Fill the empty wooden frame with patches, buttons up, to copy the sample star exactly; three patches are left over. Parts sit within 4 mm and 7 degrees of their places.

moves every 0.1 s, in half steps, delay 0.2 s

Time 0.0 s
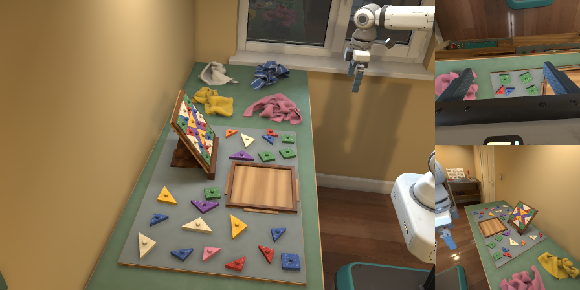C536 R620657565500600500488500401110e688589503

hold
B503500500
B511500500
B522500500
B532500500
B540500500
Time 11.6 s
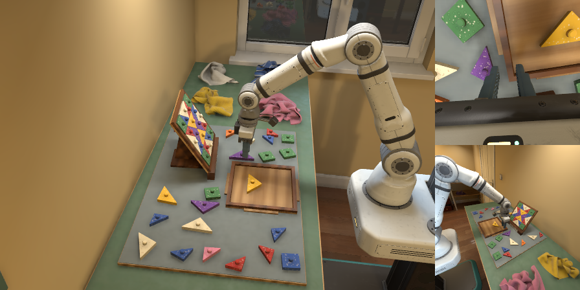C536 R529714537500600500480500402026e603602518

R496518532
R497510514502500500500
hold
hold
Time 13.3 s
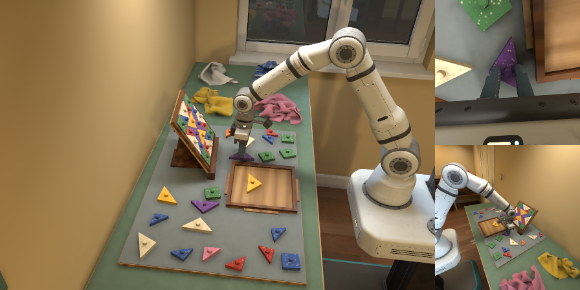C536 R527724548500600500479500402018e596608525

hold
R500496500
R500476500
R501452496
R507446477
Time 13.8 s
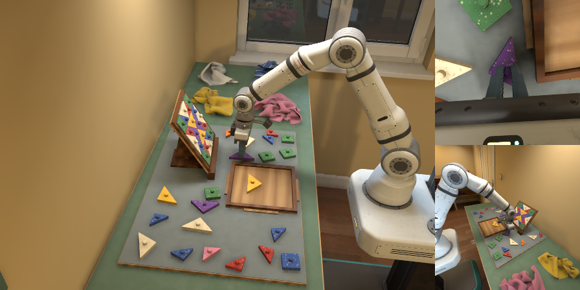C536 R527724548500600500479500402011e596607525

R513454456
R519468432
R525482415
R527492403500502500500
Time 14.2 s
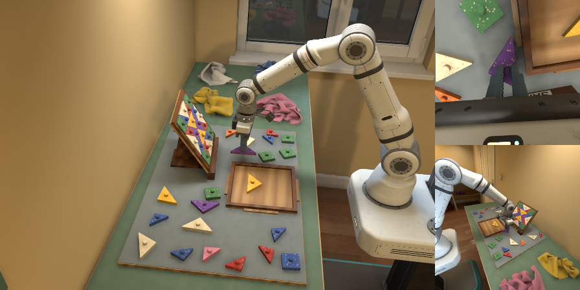C536 R528713543500600500479500402011e602603521

R530496398
R530498398
R530500398
R527506405
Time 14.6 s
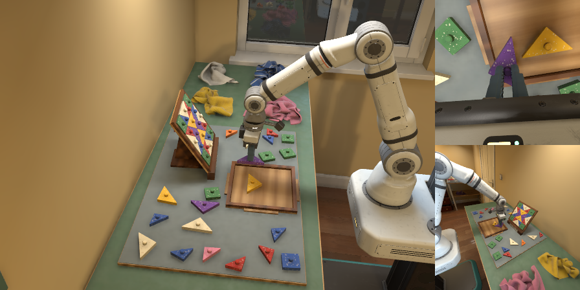C536 R534711523500600501478501402011e609598512

R522512417498502500500
R516520438
R512524460
R506518481
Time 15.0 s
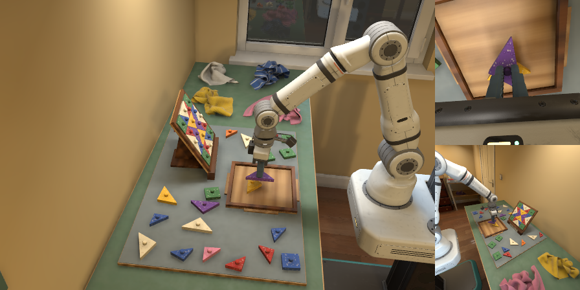C536 R540712503500600501477501403011e613596505

hold
R500500498
hold
R500500500
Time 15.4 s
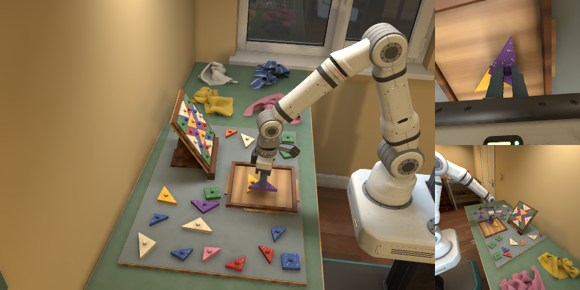C536 R542716497500600500477500403011e612597503

hold
hold
R500510502
R500522502
R498526502
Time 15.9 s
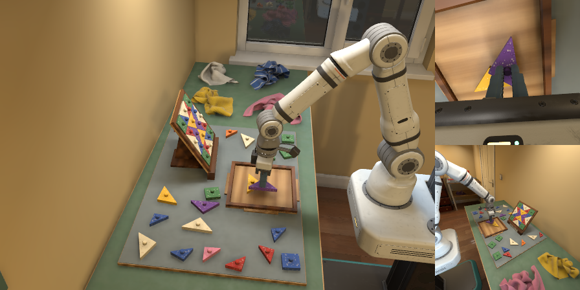C536 R542716497500600500477500403011e612597503

R498522502
R500516502
R500512502
hold
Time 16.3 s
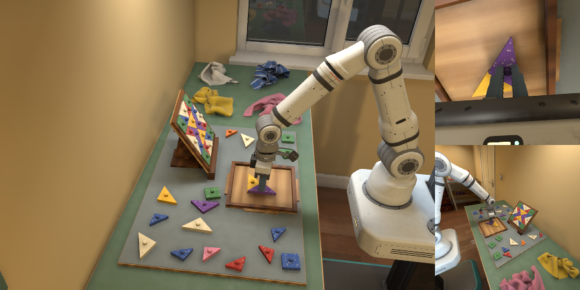C536 R542720498500600500477500403011e608598503

hold
R498502500500500500514
hold
hold
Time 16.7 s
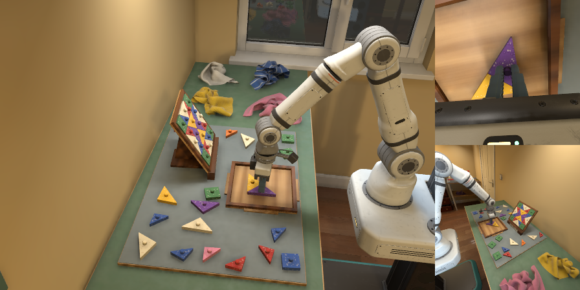C536 R542722498500600500477500403011e607599503

hold
R502496500
R500482500
R496466499
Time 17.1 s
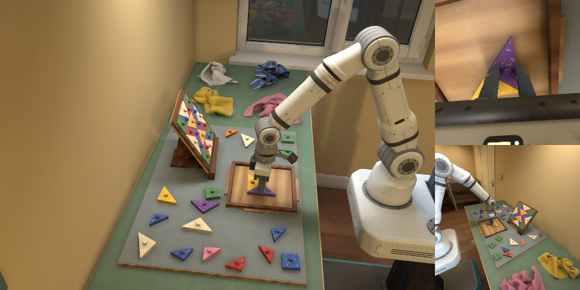C536 R541722498500600500477500403025e607599503

R481458494
R460462486
R435472477
R420484472
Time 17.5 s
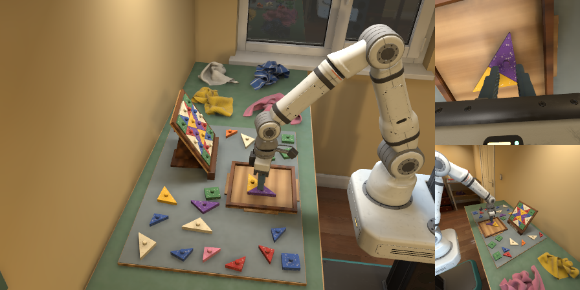C536 R540716497500600500477500403025e610598503

R410494468500498500500
R407498467
R405500467
R405502467
